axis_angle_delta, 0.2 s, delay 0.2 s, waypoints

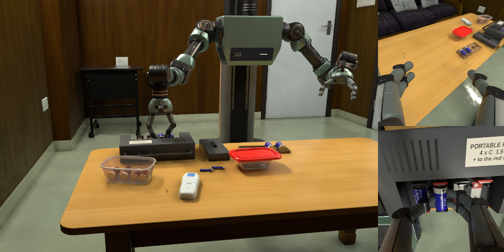R 583 -503 66, 0 0 -100, 1 -100 0, 19, tips 0 -18 144, 12 18 146, -12 18 146. L 541 237 203, 63 -53 -56, -64 -77 0, 106, tips 0 62 145, 12 -61 147, -12 -61 147. Base. Camera 1843 -576 420, -96 14 -24, 14 99 0

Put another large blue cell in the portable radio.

right position: 0.0 0.0 0.1; rotation: 0.10 0.77 -0.63 0.1; gripper: 2.0; thumb: 0.0 -0.2 0.0; index: 0.0 0.2 0.0; middle: 0.0 0.2 0.0
left position: 0.0 0.0 0.0; rotation: -1.00 -0.01 -0.03 0.1; gripper: 10.6; thumb: 0.0 0.0 0.0; index: 0.0 0.1 -0.1; middle: 0.0 0.0 0.0
base: -0.1 0.1 0.0
